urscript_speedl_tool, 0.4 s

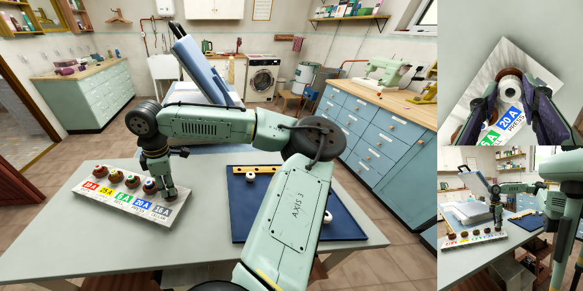R -165 415 330, 0 100 0, 30 0 -95, 34. Base. Camera 504, 0 60 80, 100 0 0

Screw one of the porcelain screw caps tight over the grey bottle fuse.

speedl(in_tool([-0.002, 0.001, 0.001, 0.00, 0.01, 1.96]), a=5)
rq_move(194)
set_base([0.000, 0.000, 0.000])
